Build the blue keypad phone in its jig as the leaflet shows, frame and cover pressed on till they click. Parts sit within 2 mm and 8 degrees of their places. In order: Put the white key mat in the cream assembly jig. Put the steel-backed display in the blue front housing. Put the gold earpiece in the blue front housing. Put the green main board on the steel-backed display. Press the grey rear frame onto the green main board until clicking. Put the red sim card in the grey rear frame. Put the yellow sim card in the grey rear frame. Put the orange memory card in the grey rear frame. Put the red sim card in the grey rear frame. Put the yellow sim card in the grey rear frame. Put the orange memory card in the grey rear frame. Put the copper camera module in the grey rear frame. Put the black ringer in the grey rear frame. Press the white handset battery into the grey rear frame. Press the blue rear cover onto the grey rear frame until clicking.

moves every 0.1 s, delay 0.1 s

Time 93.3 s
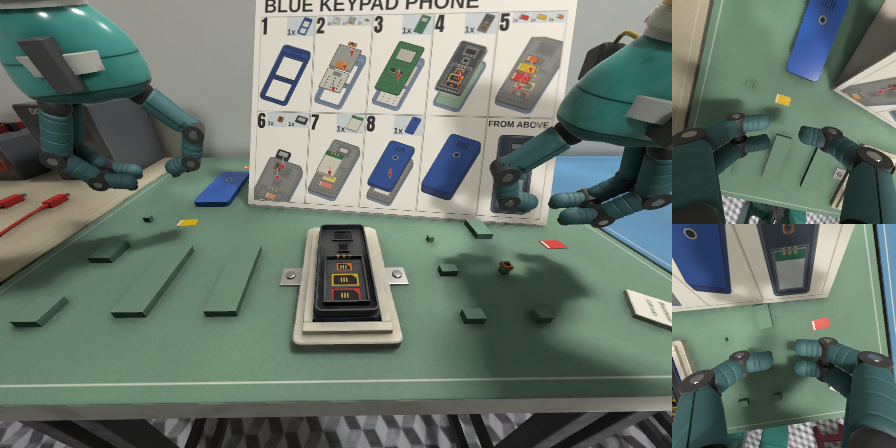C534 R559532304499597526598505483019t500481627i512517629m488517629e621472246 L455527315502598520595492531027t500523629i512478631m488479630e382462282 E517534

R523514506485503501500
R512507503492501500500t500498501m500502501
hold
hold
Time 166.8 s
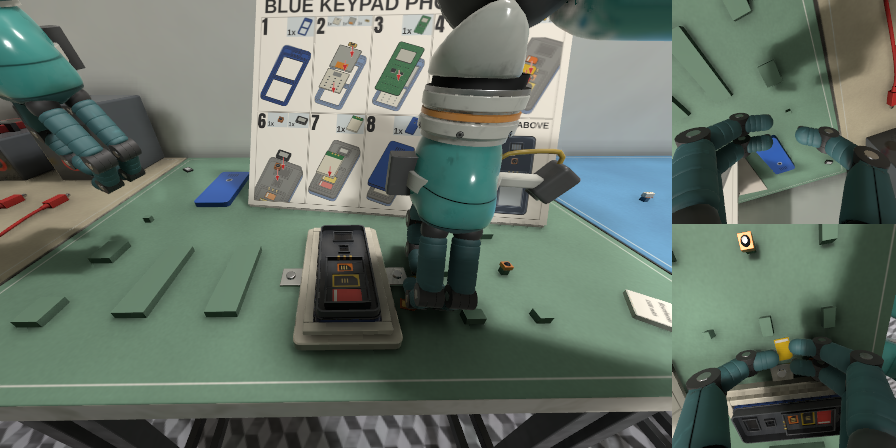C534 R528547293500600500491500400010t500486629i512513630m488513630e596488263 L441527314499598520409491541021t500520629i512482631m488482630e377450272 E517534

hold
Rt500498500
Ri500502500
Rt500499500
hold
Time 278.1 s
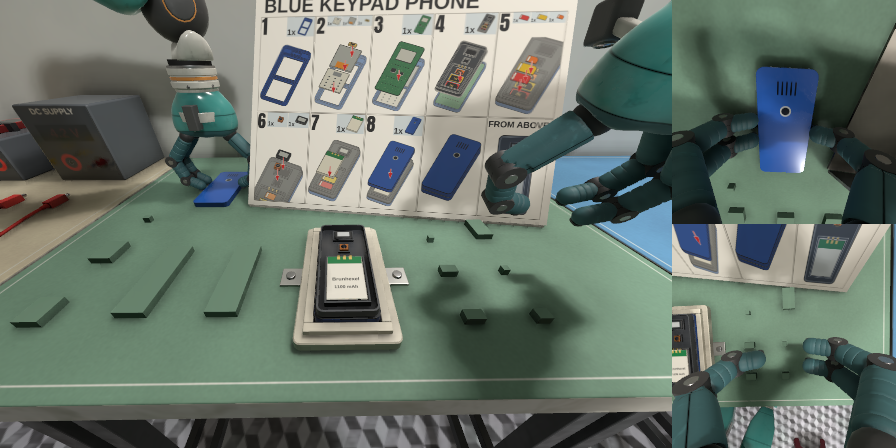C534 R551527296497594533600502502036t500473630i512526631m488526631e617448249 L456544347500600500600500501048t500533631i512468632m488468632e408453301 E517534

Lt500500501i500500501m500500501
Lt500498500i500501501m500501501
Li500500501
Lt500496498i500502499m500502499
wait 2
L500494500t500496498i500503499m500503499
L499487500
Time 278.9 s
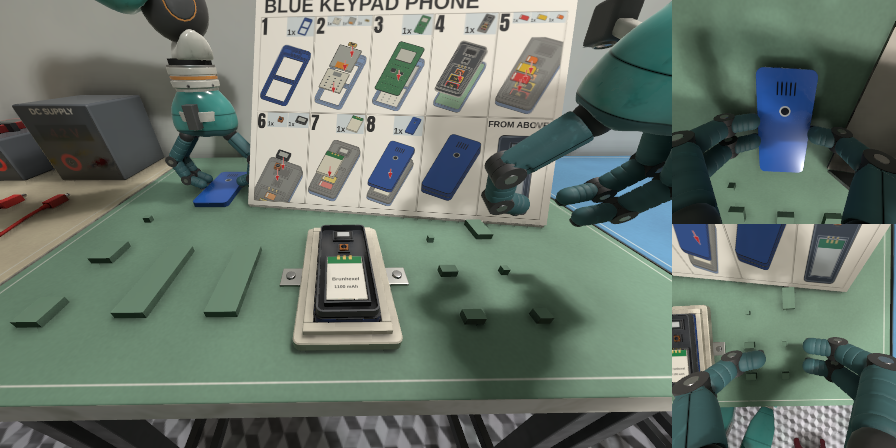C534 R551527296497594533600502502036t500473630i512526631m488526631e617448249 L456544347500600500600500501046t500532630i512469631m488469631e408453301 E517534

L496481501501500500500t500495498i500504499m500504499
L490478501503500500500
L476478501505500500500
L463480498506500500500t500493497i500505498m500505498e469485476
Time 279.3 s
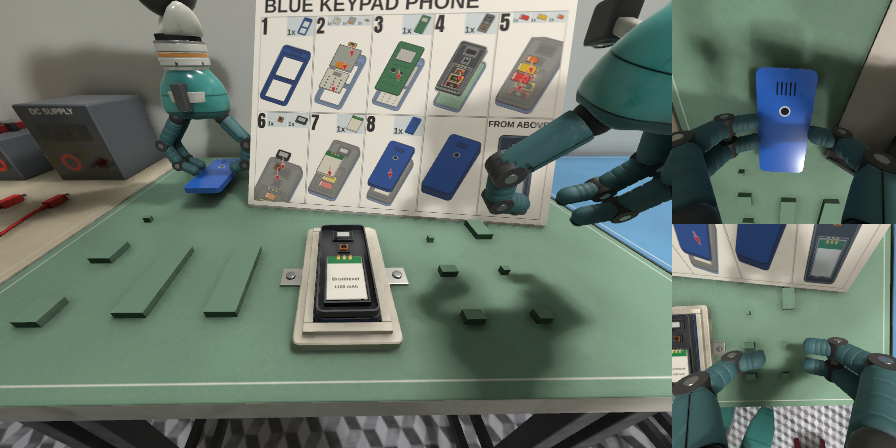C534 R551527296497594533600502502036t500473630i512526631m488526631e617448249 L454537347500600502600500502046t500532630i512469631m488469631e405449299 E517534

L464485482505500500500e466485471
L474490465503500500500t500492497i500506498m500506498e467488469
L491496455e475491474
L507499453e485495483
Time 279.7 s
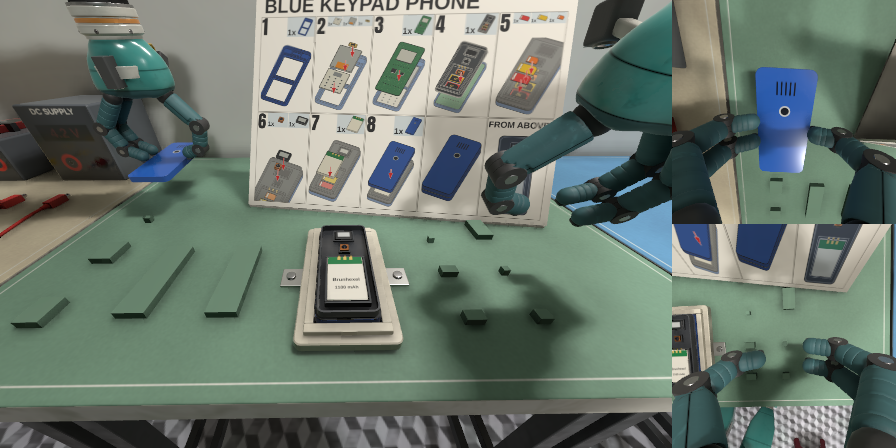C534 R551527296497594533600502502036t500473630i512526631m488526631e618448249 L441530342500600509600500502046t500532630i512469631m488469631e391443286 E517534

L525501460
L539503468499500499500
L546502474
L548502477499500499500
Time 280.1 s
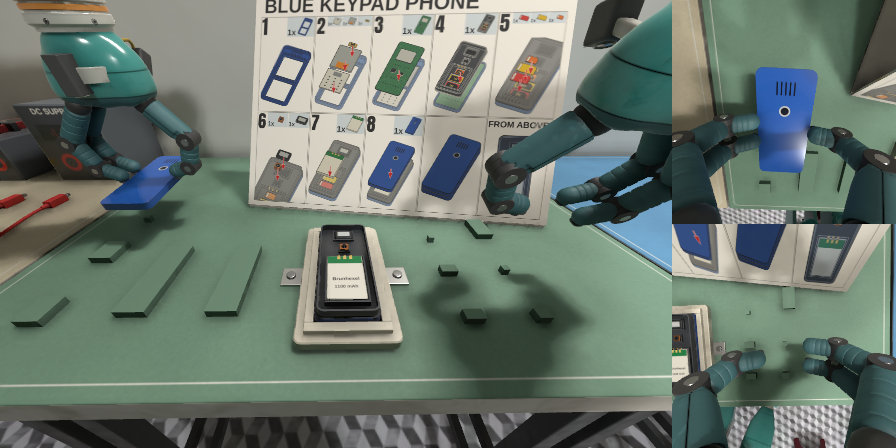C534 R551527296498594533600502502036t500473630i512526631m488526631e618448249 L450530322501600510600499502046t500532630i512469631m488469631e389442285 E517534

L549502478498499498500e533499526
L548502479
L548503478499500499500
L549502478499500498500
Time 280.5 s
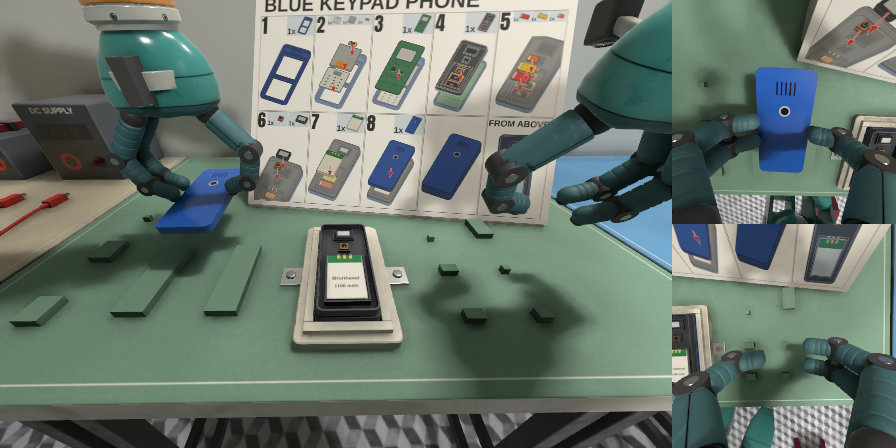C534 R551527296498594533600502502036t500473630i512526631m488526631e618448249 L469531313502600508600498503046t500532630i512469631m488469631e403442296 E517534

L549502478498500499500
L548502479497500500500e549502517
L547502479496500501500e551502514
L543503480496500502500e549505511
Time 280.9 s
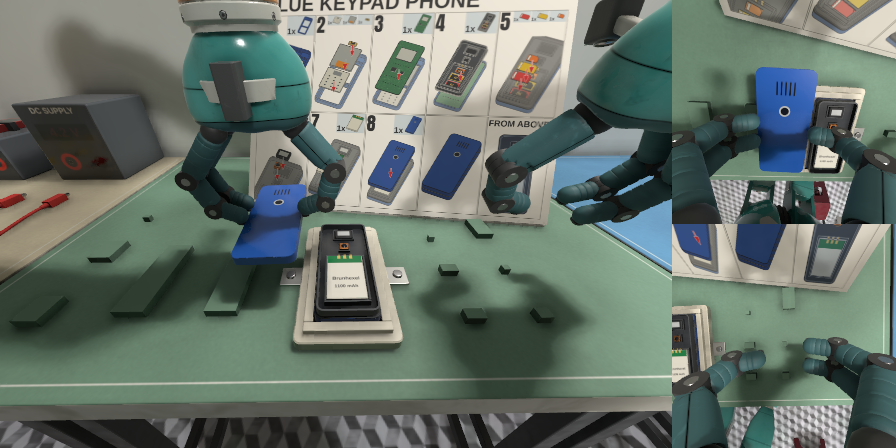C534 R551527296498594533600502502036t500473630i512526631m488526631e617447249 L493532302503600505600497502046t500532630i512469631m488469631e424444305 E517534

L530509486496500502500e537509507
L519510493498500501500
L508507496
hold
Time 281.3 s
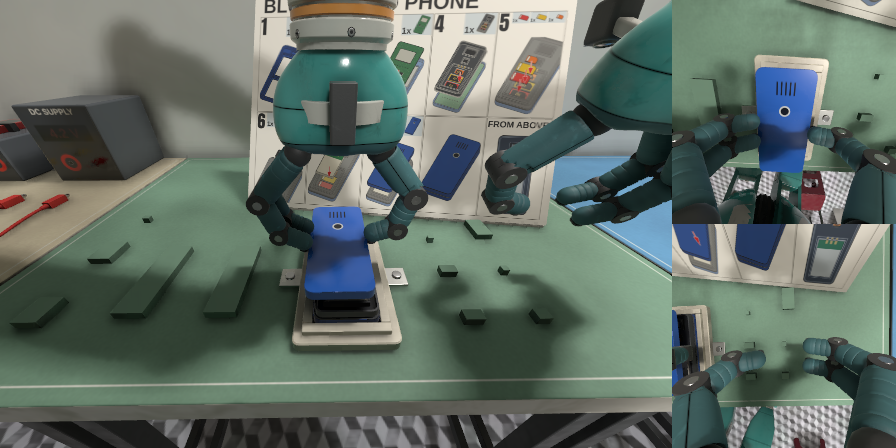C534 R544528296498594533600502502036t500473630i512526631m488526631e610448248 L500536295500600500600500503046t500532630i512469631m488469631e433447308 E517534

hold
hold
Lm500507497
hold
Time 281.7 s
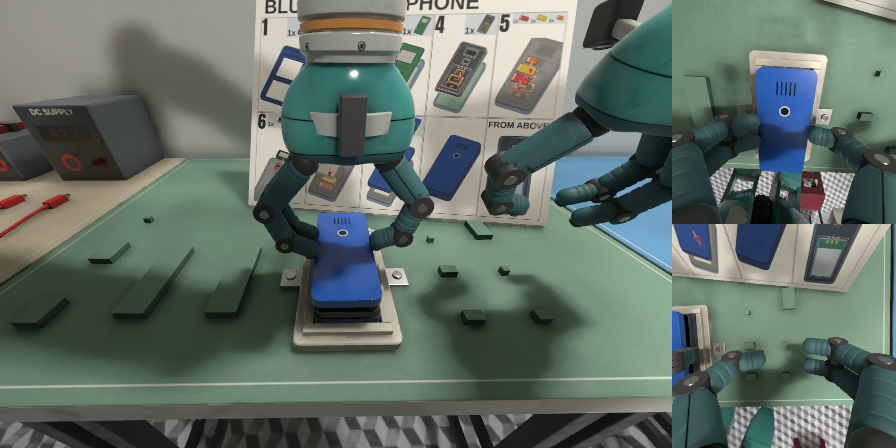C534 R551527296497594533600502502036t500473630i512526631m488526631e617448249 L508536296500600500600500503046t500532630i512469631m488469631e441447309 E517534

hold
L500505501
L501508501499500501500
hold
